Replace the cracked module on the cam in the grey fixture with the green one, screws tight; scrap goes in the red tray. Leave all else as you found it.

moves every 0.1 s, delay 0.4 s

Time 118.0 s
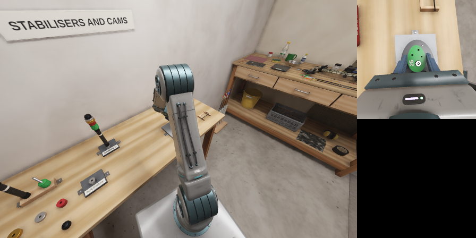C543 R500650410547582532569488428049e497540333

R500501500501500501500
R500501500502500502500
R500502499503500504500
R500502500505500504500
R501504500505500505500
R500504500504500504500
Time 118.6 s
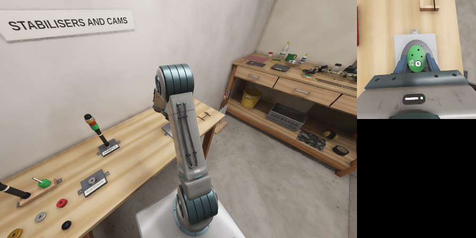C543 R500651409546582532569489428049e497539332

R500505500503500503500
R500504500
hold
hold
R500502500499500500516
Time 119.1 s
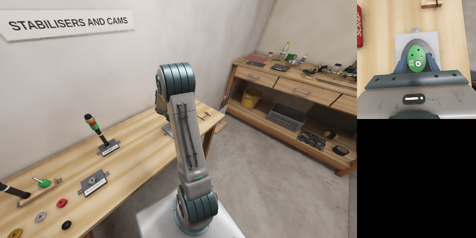C543 R500653409540583538569499428049e497538331

hold
hold
hold
hold
hold
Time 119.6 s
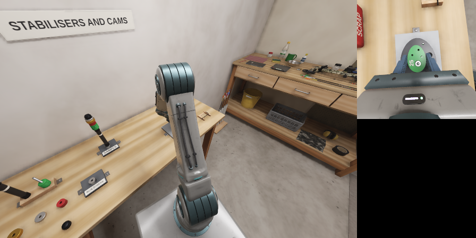C543 R500653409540583539569501428063e497538331

R500499499500501500500
R500491496500504503500
R499482492500508508500
R498482484499517515500
R497491477498526521500
R496498473497531523500
R495499471496533523500
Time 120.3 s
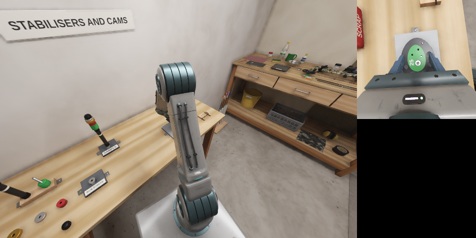C543 R500650408538585537565504424065e499536328

R495499471494534521500
R495499472492534519500
R495500475491531516500
R496501478492527513500
R497504484493519510500
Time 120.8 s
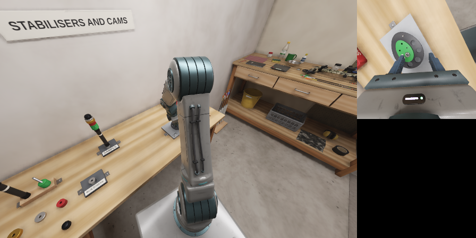C543 R498647396520596519521515403065e507532323

R498507490495513506500
R499506495497507503500
hold
hold
hold
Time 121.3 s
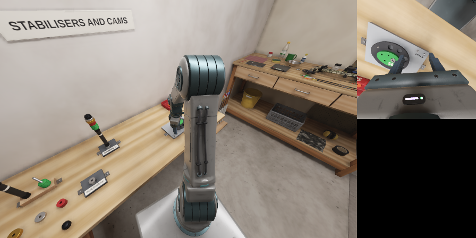C543 R497648386501600501473502404065e512530320

hold
R500500500500499500460
R500500500500500500460
R500500500500500500460
R500500500500500500480
hold
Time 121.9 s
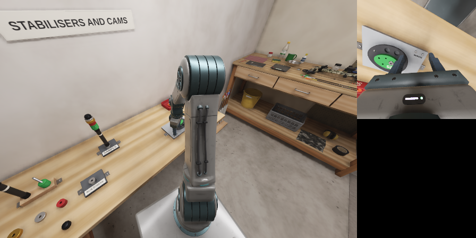C543 R497649385500600500469500405065e513531321

hold
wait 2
R501505501
R501515501
R501522501
R501522500
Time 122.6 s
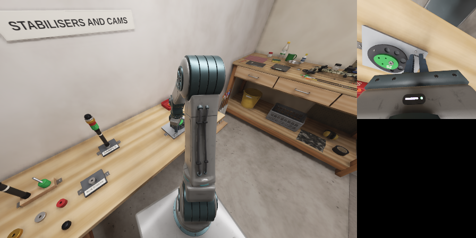C543 R497649385500600500470500405012e513531321

R500515500
R500507500
hold
hold
R500500500500500500488
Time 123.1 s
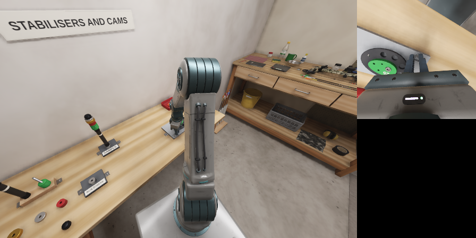C543 R497658385500600499470499405012e512534327

hold
hold
hold
hold
hold
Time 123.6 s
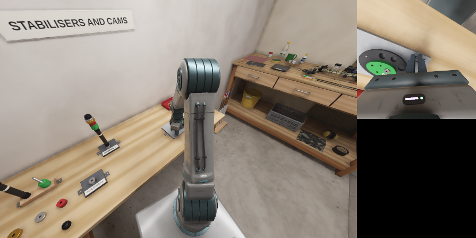C543 R497658385500600500470500405007e512534327

R500498500
R500487500
R500474502501503500500
R503466512501513500500
R507467523500525500500
R512478536499536500500
R514490542499543500500
R514498542500544499500
R512500538500539499500
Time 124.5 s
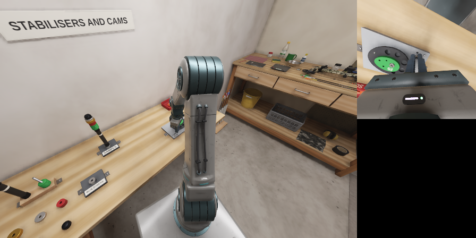C543 R498648388500600501459501409007e512531322

R509501529501531500500
R507503521501522500500
R504502511500512500500
hold
hold
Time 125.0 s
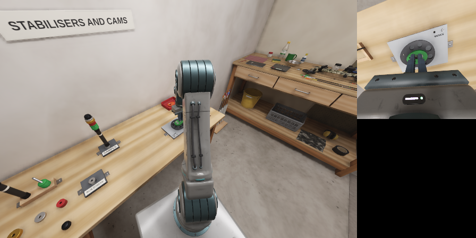C543 R504644406500600500413500451007e510537332

hold
hold
R500501500
R500504499
R500506499
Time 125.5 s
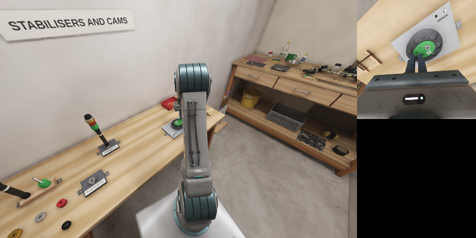C543 R505644411500600500404500470007e509540336

R500506499501500500500
R501506499
R501506499
R500506500
R500505501
R499504501
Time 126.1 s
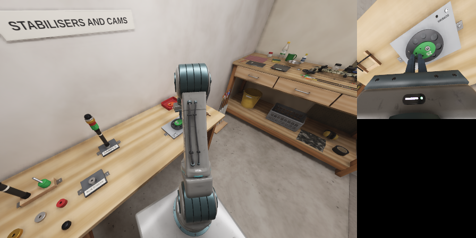C543 R505646411500600500405500470007e509540336

R500504501
R500504500
R500505499
R500505500
R500505500
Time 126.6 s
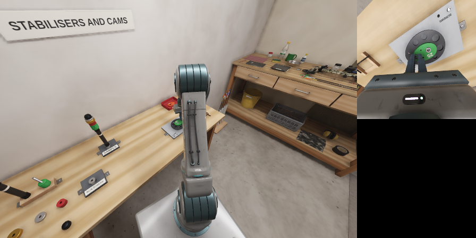C543 R506649411500600501405500470007e509541337

hold
hold
R500500500
hold
hold
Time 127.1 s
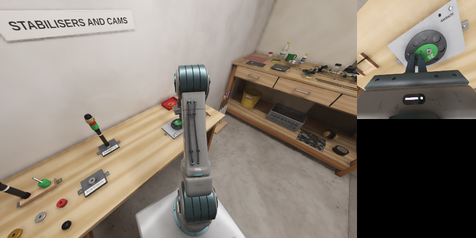C543 R505652411500600501405500470007e509542338

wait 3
R500500500500523500500
R500500500499545500500
R500500500499557500500
R500500501499558500500
R500500501500558500500
R500500501500558500500
R500500501500558500500
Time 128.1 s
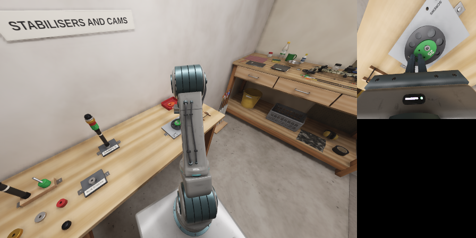C543 R506652411500600500400500509007e507542338

R500500501499558499500
R500501501499558499500
R501501501499558500500
R501501501500558500500
R501501501499558500500
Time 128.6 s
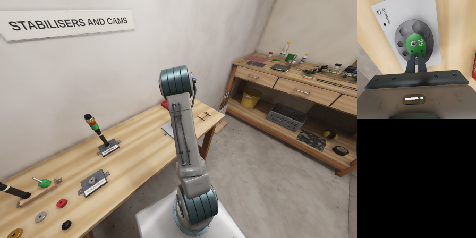C543 R505651411500600501455499589007e498543338

R501501501499558499500
R501501501499558499500
R501501501499558499500
R502501501500554499500
R502501501500535499500
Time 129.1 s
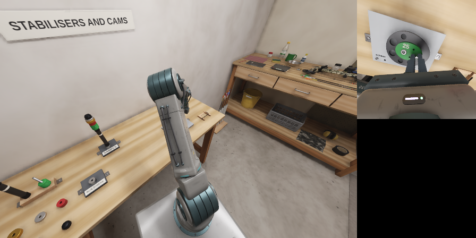C543 R506651412500600500561500579007e488547338

R501501501500515499500
hold
hold
R500500500500500500500
hold
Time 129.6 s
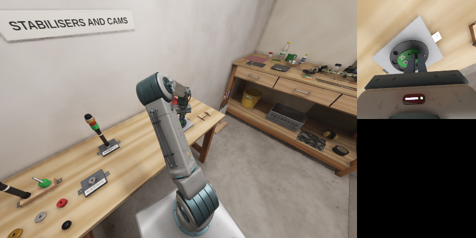C543 R506651412500600500598500520007e481550338

hold
hold
R500500500500499500510
R500500500500500500505
R500500500500500500500
hold
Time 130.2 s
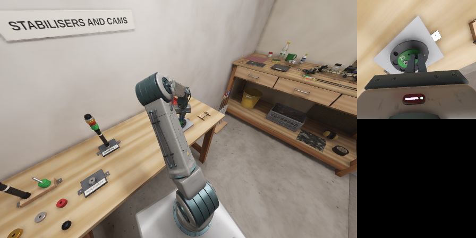C543 R506651411500600500598500518007e480550338

R500500500500498500500
R501500500501480500500
R501501501501458500500
R502500501501443500500
R501500500500439500500
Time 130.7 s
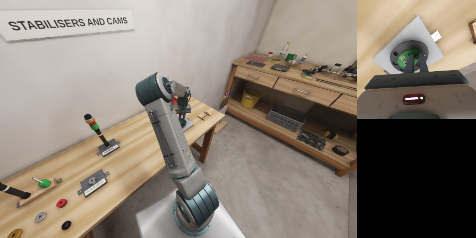C543 R506651412500600500598500519012e480550338

R500499500501439500500
R500500500501439501500
R500500500501439501500
R501500500500440500500
R500499499500440500500
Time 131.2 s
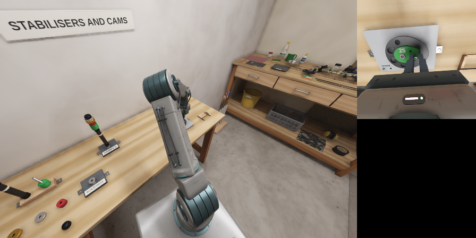C543 R506651412500600500563499577012e487547338

R499500500501439500500
R500500500501439500500
R500500500501439500500
R500500500500439500500
R500500499500439500500
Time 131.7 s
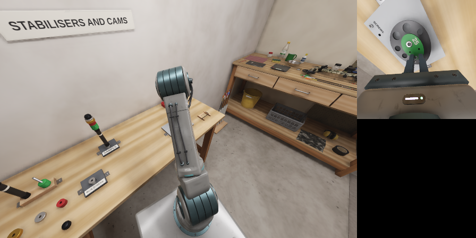C543 R506652412500600500464500593012e497544338

R500500500500440500500
R500499500500440500500
R500500500500439500500
R500500500500439500500
R500500500500439501500
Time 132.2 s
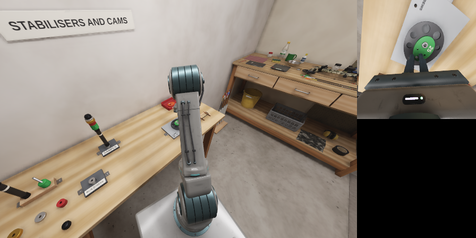C543 R506652412500600500400500502012e507542339

R500500500500439501500
R500500500501439500500
R500500499501440500500
R500500500500440500500
R501500500500439500500
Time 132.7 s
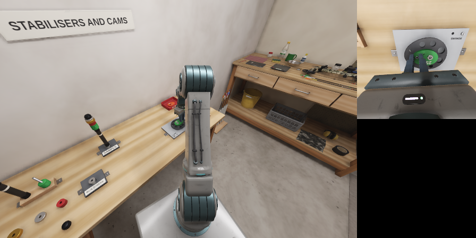C543 R506652412500600500440500420012e514542339

R500500500500439500500
R500500499500439500500
R500500500500439500500
R500500500500441500500
R500500500500459500500
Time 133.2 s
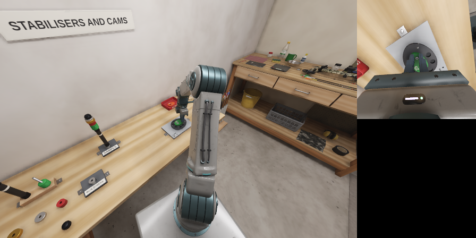C543 R506652412500600500551500414012e525544340

R500500500500481500500
hold
hold
R500500500500524500488
R499500499500548500500
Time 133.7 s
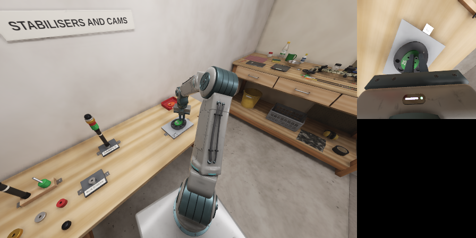C543 R506652412501600500599500485012e532546341

R500500499500560500500
R500500499500561500500
R500500500500561500500
R500500500500561500500
R500500500500561500500
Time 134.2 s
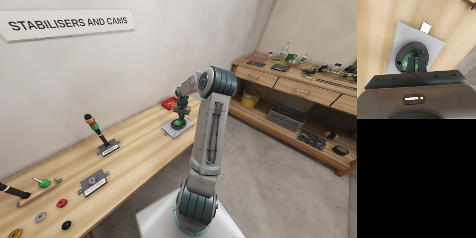C543 R506652411500600500585500448007e527544340

R500500500500561500500
R499500500499561500500
R499500501499561500500
R499500501500560500500
R500500501500560500500
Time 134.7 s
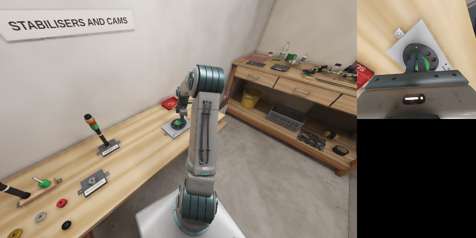C543 R506652411500600501507501400007e520543339

R500500501500561500500
R500500501500561500500
R500500502500561500500
R500500502499561500500
R501500502499561499500
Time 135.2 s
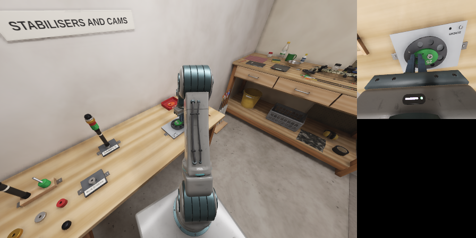C543 R506652411500600500416500445007e511542339

R501500502500561499500
R501500501500561499500
R501500501500561500500
R501500501500560499500
R502500501499560499500
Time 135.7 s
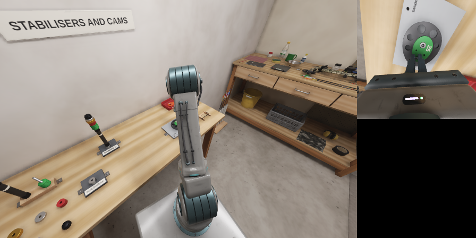C543 R505652411500600500417500556007e500543338

R502500501499561499500
R502500500499561500500
R502500500499561499500
R502501500499561499500
R502501500499561499500
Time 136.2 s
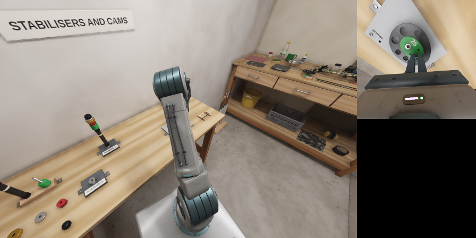C543 R505652411500600500498500600007e493545338

R501501500499557499500
R501501499499537499500
R501501499499515500500
hold
R501500499500500500500
